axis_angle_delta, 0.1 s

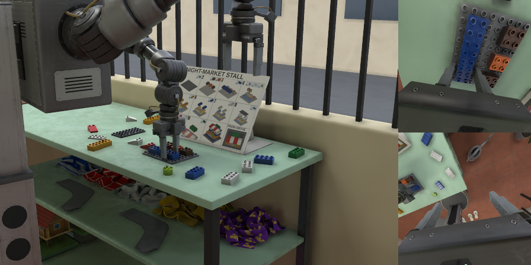R 459 -292 363, 0 0 -100, 0 -100 0, 110. L 461 80 24, 0 0 -100, 99 16 0, 44. Base. Camera -402 -1291 560, 56 78 -27, 81 -59 0

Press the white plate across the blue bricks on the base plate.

right position: 0.0 0.0 0.0
left position: -0.1 0.3 2.1; rotation: -0.04 -0.07 1.00 0.2
